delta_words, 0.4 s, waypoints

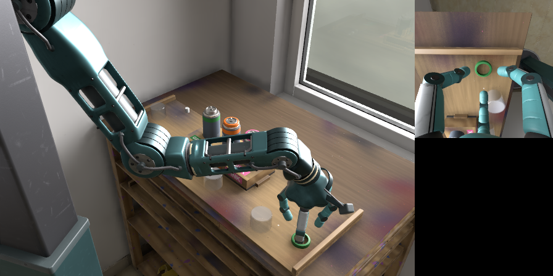R 199 704 622, 0 100 0, -98 0 -20, 60, tips 0 -38 152, 33 19 153, -33 19 152. Base. Camera 769, -1 59 81, 100 2 0

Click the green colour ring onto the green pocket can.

R right 1 down 17 away 1 open 1t500500500i501500500m499500500 B500500500
